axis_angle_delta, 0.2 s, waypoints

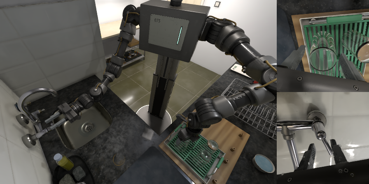R 787 -340 1051, 98 -19 5, 19 96 -21, 37. L 489 308 961, 0 0 -100, -79 62 0, 82. Base. Camera 876 198 1637, -63 -31 -72, -46 89 3

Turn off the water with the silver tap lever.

right position: -0.2 -0.4 0.3; rotation: 0.28 -0.46 -0.84 0.6; gripper: 3.6
left position: -0.1 -0.1 0.1; rotation: 0.16 -0.98 -0.10 0.2
base: 0.0 0.0 0.0
